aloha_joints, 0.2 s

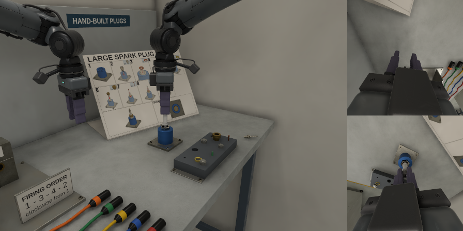R joints 37 33 -63 75 -69 -38 35, 439 -223 120, 0 0 -100, 98 -19 0, 13. L joints 33 7 -53 59 -68 -57 52, 441 40 112, 0 0 -100, -85 -52 0, 33. Torso joints 737. Base. Camera -300 -93 387, 91 -19 -36, -20 -98 1
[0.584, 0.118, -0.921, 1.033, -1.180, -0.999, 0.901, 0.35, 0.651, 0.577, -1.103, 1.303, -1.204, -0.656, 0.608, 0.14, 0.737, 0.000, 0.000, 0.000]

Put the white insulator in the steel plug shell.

[0.584, 0.118, -0.921, 1.033, -1.180, -0.999, 0.901, 0.35, 0.648, 0.572, -1.108, 1.287, -1.187, -0.655, 0.593, 0.09, 0.737, 0.000, 0.000, 0.000]
